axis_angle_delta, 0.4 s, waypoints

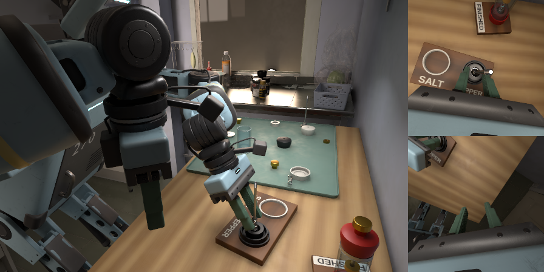R 438 -351 1041, 0 0 -100, 49 -87 0, 39. L 561 -167 882, 47 -17 -87, -34 -94 0, 30. Base. Camera 579 -619 1272, -22 89 -41, 98 21 -5

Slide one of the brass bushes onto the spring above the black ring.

left position: -0.1 0.1 0.6; gripper: 4.2
base: 0.0 0.0 0.0
